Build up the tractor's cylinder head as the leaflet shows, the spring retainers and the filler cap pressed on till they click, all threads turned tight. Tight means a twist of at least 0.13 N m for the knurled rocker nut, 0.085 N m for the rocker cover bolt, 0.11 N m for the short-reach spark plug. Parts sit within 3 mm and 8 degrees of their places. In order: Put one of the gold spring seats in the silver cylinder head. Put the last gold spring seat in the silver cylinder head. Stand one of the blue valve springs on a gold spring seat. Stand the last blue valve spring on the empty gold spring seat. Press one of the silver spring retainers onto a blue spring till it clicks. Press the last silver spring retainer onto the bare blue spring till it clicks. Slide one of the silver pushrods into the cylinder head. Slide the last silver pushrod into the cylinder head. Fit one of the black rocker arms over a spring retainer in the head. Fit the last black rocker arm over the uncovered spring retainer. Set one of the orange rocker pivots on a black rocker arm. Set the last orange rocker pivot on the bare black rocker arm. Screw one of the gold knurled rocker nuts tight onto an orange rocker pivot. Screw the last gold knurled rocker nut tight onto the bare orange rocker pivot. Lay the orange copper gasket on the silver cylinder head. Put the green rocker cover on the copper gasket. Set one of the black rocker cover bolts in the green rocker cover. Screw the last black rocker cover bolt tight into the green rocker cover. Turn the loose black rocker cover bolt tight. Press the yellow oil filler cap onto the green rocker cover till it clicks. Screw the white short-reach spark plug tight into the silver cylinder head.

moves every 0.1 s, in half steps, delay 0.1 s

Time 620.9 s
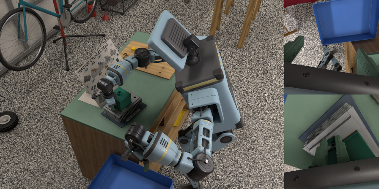C544 R443826553508599509454496589013e492765603 L486786431500600500435500576110e552764409

R504500497492388489500
R503500499491388491500
R503500499491398491500e497500501
R503500499496434494500
R501500498500484500487
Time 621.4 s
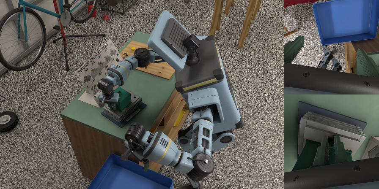C544 R444826552508599509401507512013e491765604 L486786431500600500435500576110e552764409

R497500501503542504500
R495500502506588507500
R494500504508608511500e500494500
R496500505510612511500
R498500504510612511500
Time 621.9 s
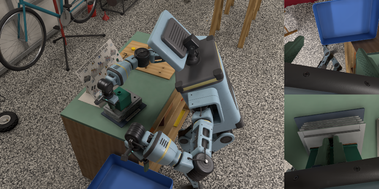C544 R443826552508599509424500565009e492765603 L486786431500600500435500576110e552764409

R498500504509606509500e502494501
R500500500506566507500
R501500498501516503510
R502500496497458496504
R503500495493412490500
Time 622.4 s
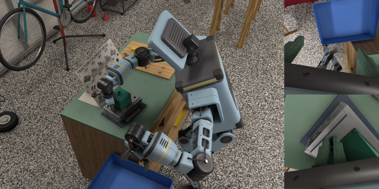C544 R443826553508599509463494593017e491764604 L486786431500600500435500576110e552764409

R504500497492390489500
R503500499492388489500e500500500
R503500499491390491500
R504500497491396491500
R503500499494434493500
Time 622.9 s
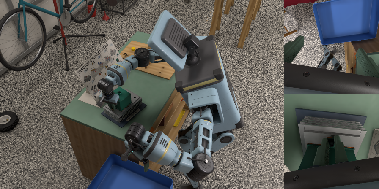C544 R444826552508599509402506519013e491765604 L486786431500600500435500576110e552764409

R500500500499476497500
hold
hold
R497500501505546504487e502492496
R497500501507592508500
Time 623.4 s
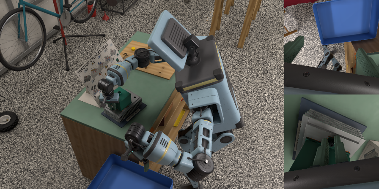C544 R444826552508599509401507511013e491765604 L486786431500600500435500576110e552764409

R495500502508610511500
R495500502508612511500
R496500503510612511500e500494500
R496500503508604511500
R500500500506566507500
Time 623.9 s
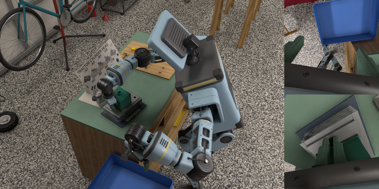C544 R443826553508599509456495590009e492764603 L486786431500600500435500576110e552764409

R501500498501518503510
R502500496497458496504
R503500495493412492500e500500496
R502500496492392489500
R501498498491388491500
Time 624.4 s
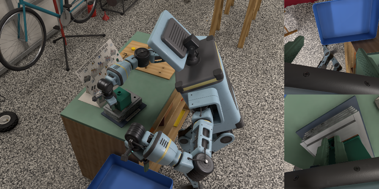C544 R443826552508599509430499571013e492764603 L486786431500600500435500576110e552764409

R503500499492388489500e500502500
R504500500492396489500
R503500499495434496500
R500500500498482499487
R498500499503542504500
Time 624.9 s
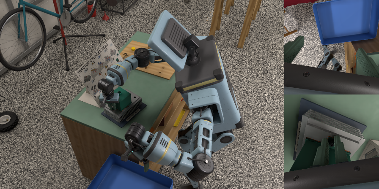C544 R444826552508599509401507509012e491765604 L486786431500600500435500576110e552764409

R493500501507588508500e503494495
R495500502508608511500
R495500502510612511500
R496500503510612511500e501496498
R498500504508604511500
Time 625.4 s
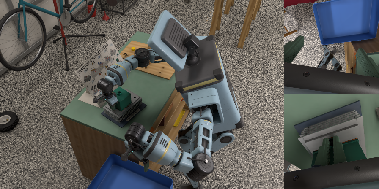C544 R443826553508599509440497580009e492765603 L486786431500600500435500576110e552764409

R499500502506566507500
R501500498502518501510
R502500496497458496504
R503500495493412492500e502498501
R502500496492392489500
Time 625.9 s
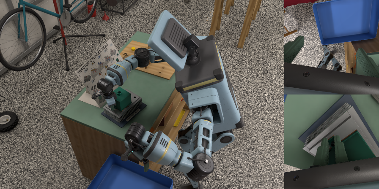C544 R443826553508599509446497584013e492764603 L486786431500600500435500576110e552764409

R501500498492388489500
R503500499492388489500
R504500500491396491500e498498508
R503500499494434495500
R500500500498482499487
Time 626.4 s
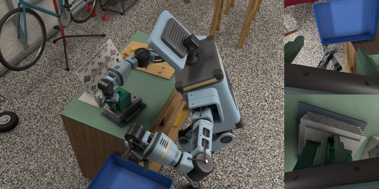C544 R444826552508599509401507510013e491765604 L486786431500600500435500576110e552764409

R498500499505542504500
R495500502507588508500
R495500502508608511500e499498497
R495500502508610511500
R496500503510612511500e501494498
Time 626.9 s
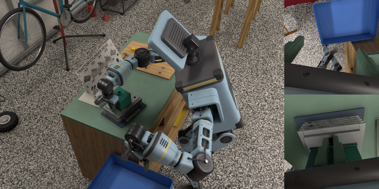C544 R443826552508599509424500565009e491765604 L486786431500600500435500576110e552764409

R498500504508604511500
R500500500506568507500
R501500498502516501510
R502500496497458496504
R503500495493412492500e501498498
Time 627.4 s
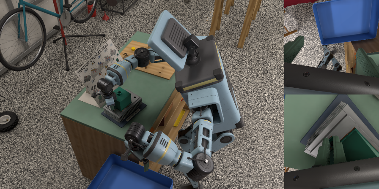C544 R443826553508599509463494593013e491765603 L486786431500600500435500576110e552764409

R502500496492392489500
R501500498492388489500
R503502499492388489500e499504502
R504500500491396491500
R503500499494434495500
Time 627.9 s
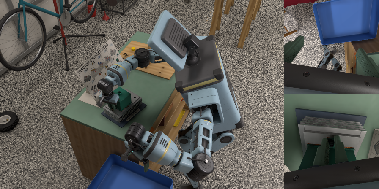C544 R443826552508599509404505528013e492765603 L486786431500600500435500576110e552764409

R500500500498482499487
R497500501505542504500
R493500501507588508500e503492495
R495500502509610509500
R495500502510614511500
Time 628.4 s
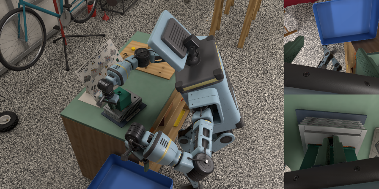C544 R443826552508599509418502557009e492764603 L486786431500600500435500576110e552764409

R496500503510614511500
R498500504508604511500e500492504
R500500500506566507500
R501500498501516503510
R502500496497458496504
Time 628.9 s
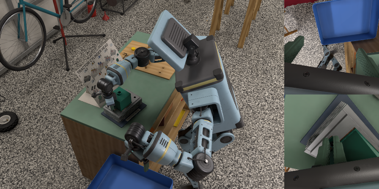C544 R443826553508599509473493596017e491764604 L486786431500600500435500576110e552764409

R501500498493412492500
R502500496492392489500
R503500499492388489500e499500497
R504500497492390489500
R503500499491398491500
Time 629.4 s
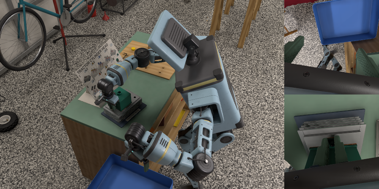C544 R443826552508599509411503546013e492765603 L486786431500600500435500576110e552764409

R503500499494434495500
R500500500500482500487
R498500499505542504500e501494494
R495500502507588508500
R495500502508608511500
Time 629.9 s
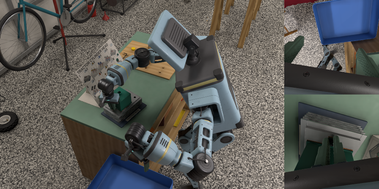C544 R444826552508599509408504540009e492765603 L486786431500600500435500576110e552764409

R495500502508610511500e502496501
R496500503508612511500
R498500504508604511500
R499500502506566507500
hold
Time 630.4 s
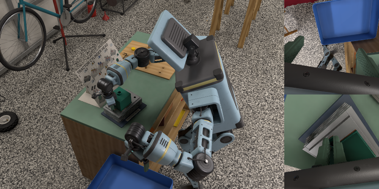C544 R443826553508599509471494595009e491765604 L486786431500600500435500576110e552764409

R501500498
hold
hold
R502500496498454495510e502496492
R503500495493408490504
R503500495492390489500
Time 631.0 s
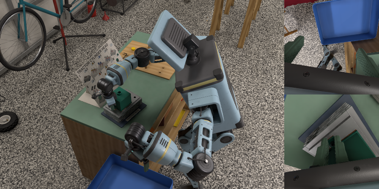C544 R443826552508599509445497583015e492764603 L486786431500600500435500576110e552764409

R503500499491390491500e498498504
R503500499491390491500
R503500499492396489500
R503502499494434493500
R500500500498482499487
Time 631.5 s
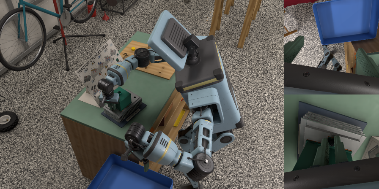C544 R444826552508599509401507510013e491765604 L486786431500600500435500576110e552764409

R497500501505542504500
R497500501507588508500e499496493
R495500502508610511500
R496500503508612511500
R496500503508612511500e500494500
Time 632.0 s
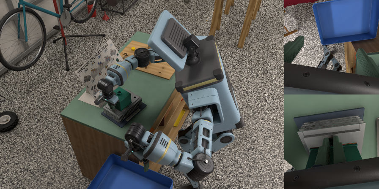C544 R443826552508599509425500566008e492765604 L486786431500600500435500576110e552764409

R498500504509604509500
R499500502506566507500
R501500498501516503510
R502500496497458496504
R503500495495412491500
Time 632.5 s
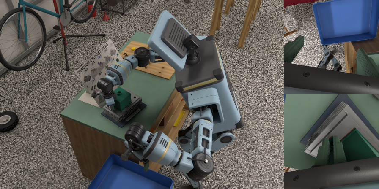C544 R443826553508599509470494595016e491764604 L486786431500600500435500576110e552764409

R502500496492392489500e502498496
R504500497492388489500
R503500499491388491500
R503500499492396489500
R502500501494434493500
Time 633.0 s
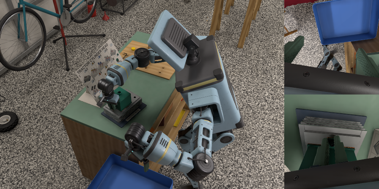C544 R443826552508599509402506519013e492765604 L486786431500600500435500576110e552764409

R501500498498482499487
R497500501503542504500e502490501
R497500501507588508500
R495500502510610511500
R496500503510612511500
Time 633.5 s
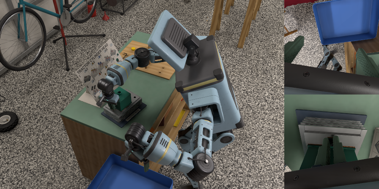C544 R443826552508599509413503549008e492764603 L486786431500600500435500576110e552764409

R496500503508612511500
R498500504507604510500e497494501
R499500502506566507500
R501500498502516501510
R502500496497458496504
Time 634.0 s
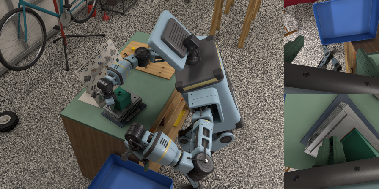C544 R443826553508599509475493596008e491764604 L486786431500600500435500576110e552764409

R503500495493412492500
R502500496492392489500e502500496
R504500497492388489500
R503500499491388491500
R503500499491394491500
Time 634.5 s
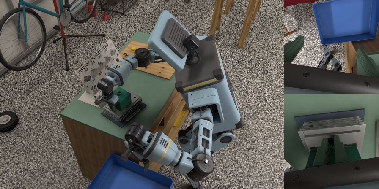C544 R443826552508599509411503546012e492764603 L486786431500600500435500576110e552764409

R502500501496434494500
R500500500501484498488
R498500499505542504500e502494496
R495500502507588510500
R495500502508608511500
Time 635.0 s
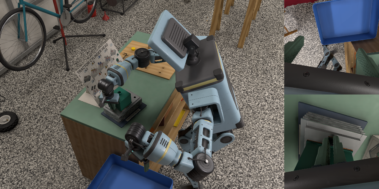C544 R444826552508599510405505530009e492765603 L486786431500600500435500576110e552764409

R495500502508612511500e501494498
R496500503508612511500
R496500503508604511500
R499500502506566507500
R501500498501518503510
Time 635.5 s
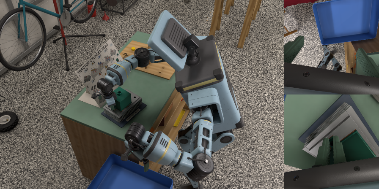C544 R443826553508599509471494595009e491764604 L486786431500600500435500576110e552764409

R502500496497458496504
R502500496493412492500e500494496
R502500496492392489500
R502500496492388489500
R504502497492388489500
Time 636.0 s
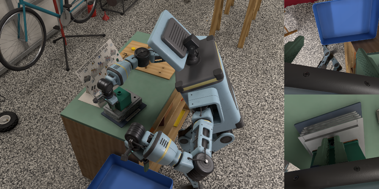C544 R443826552508599509422501563012e492764603 L486786431500600500435500576110e552764409

R503500499491396491500
R502500501495436496500
R502500501498484499487
R499500502503542504500e498492499
R495500502507586508500
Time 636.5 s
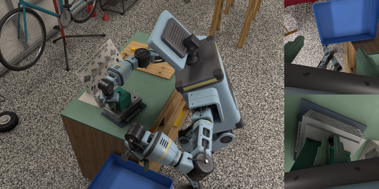C544 R444826552508599509401507514009e491766604 L486786431500600500435500576110e552764409

R495500502509608509500
R496500503510614511500
R496500503510612511500e501494498
R498500504508604511500
R499500502506566507500
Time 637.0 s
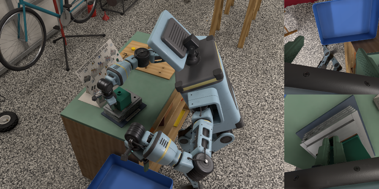C544 R443826553508599509465494594009e491764604 L486786431500600500435500576110e552764409

R501500498502516501510
R502500496497458496504
R502500496493412492500e500498500
R501500498492392489500
R504500497492388489500
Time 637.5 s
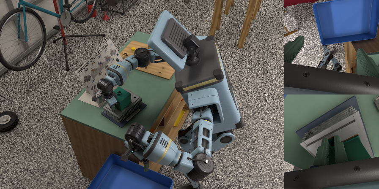C544 R443826552508599509430499571013e491765603 L486786431500600500435500576110e552764409

R504500497492388489500e502502501
R503500499491396491500
R501500498494434495500
hold
R500500500
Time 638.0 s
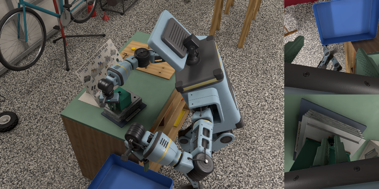C544 R444826552508599509401507508013e491765604 L486786431500600500435500576110e552764409

R500500500500500500500
hold
hold
R497500501505546504487
R496500503507592508500e501492498
R495500502508612511500
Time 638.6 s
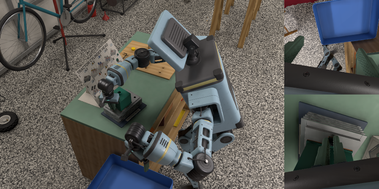C544 R444826552508599509405505530009e491765604 L486786431500600500435500576110e552764409

R496500503510612511500
R496500503510612511500
R498500504508604511500e498494499
R499500502504566506500
R501500498502518501510
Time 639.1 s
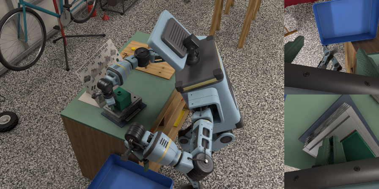C544 R443826553508599509471493596009e492764604 L486786431500600500435500576110e552764409

R502500496497458496504
R502500496493412492500
R501500498492392489500
R504500497492390489500e501498498
R504500497491388491500
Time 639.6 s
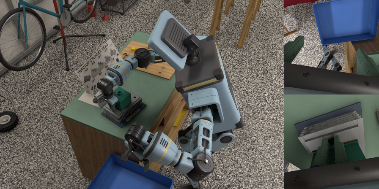C544 R443826552508599509417502555013e492765603 L486786431500600500435500576110e552764409

R503500499491396491500
R502500501496436494500
R500500500501482498487
R498500499503542504500
R493500501507588510500e502494501
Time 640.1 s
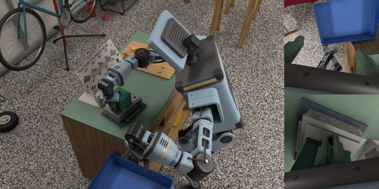C544 R444826552508599510401507514009e492765603 L486786431500600500435500576110e552764409

R495500502508608511500
R495500502508610511500
R496500503508612511500e500494500
R498500504508604511500
R499500502506566507500
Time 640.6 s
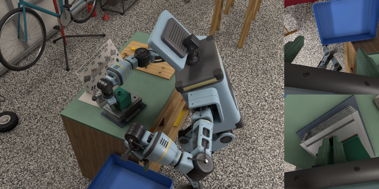C544 R443826553508599509456496590009e492764603 L486786431500600500435500576110e552764409

R501500498504518502510
R502500496497458496504
R502500496493412492500
R501500498492392489500e501500498
R502500496492390489500
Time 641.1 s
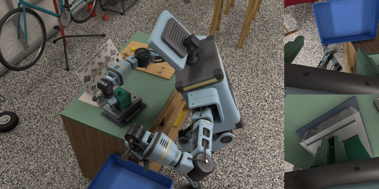C544 R443826552508599509437498577013e492765604 L486786431500600500435500576110e552764409

R504500497491390491500
R505500498491396491500
R502500501496434494500e502496501
R500500500499482497487
R498500499503542504500
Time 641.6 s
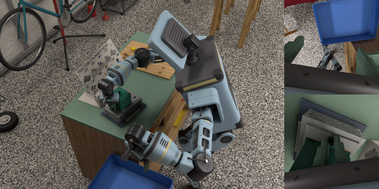C544 R444826552508599509401507509013e491765604 L486786431500600500435500576110e552764409

R495500502507588510500
R495500502508608511500
R495500502508612511500e499496497
R496500503508612511500
R499500502508604511500
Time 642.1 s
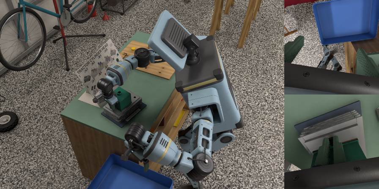C544 R443826553508599509448497586009e491765604 L486786431500600500435500576110e552764409

R500500500506566507500
R501500498502516501510e502494496
R502502496497458496504
R502502496493412492500
R502502496492392489500
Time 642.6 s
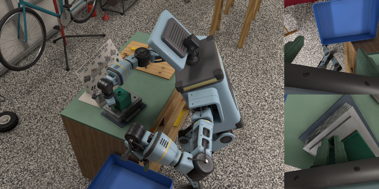C544 R443826553508599509446497584012e492765604 L486786431500600500435500576110e552764409

R502500496492388489500e501498498
R504500497492388489500
R504498500491396491500
R502498501494434495500
R499502502500484500488
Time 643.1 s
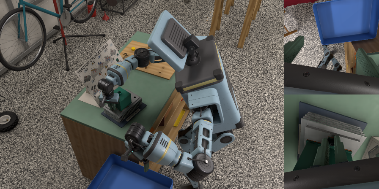C544 R444826552508599509401507510012e491765604 L486786431500600500435500576110e552764409

R498502499505542504500
R496500500507586508500e501494494
R495500502508608511500
R495500502508612511500
R496500503508610511500e502496501
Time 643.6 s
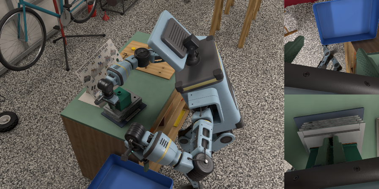C544 R443826552508599510425500566008e491765603 L486786431500600500435500576110e552764409

R499500502508602511500
R500500500506566507500
R501500498502518501510
R502502496497458496505
R503502495493412492500e501500498
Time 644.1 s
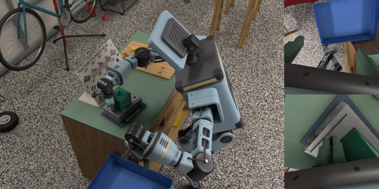C544 R443826553508599509470493595014e492764604 L486786431500600500435500576110e552764409

R502500496492392489500
R501498498492388489500
R504502497492388489500
R503500499492396489500e501498503
R503500499494434493500
